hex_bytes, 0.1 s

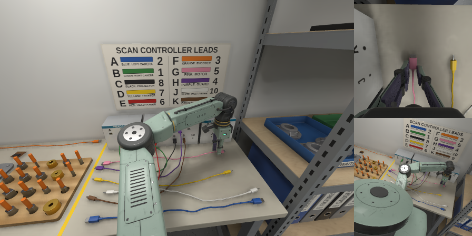R 199 463 509, 4 100 1, 11 0 -99, 17. Base. Camera 490, 0 49 87, 100 0 0

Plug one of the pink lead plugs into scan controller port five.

7887ED7B180B7F76C4FFF800800800
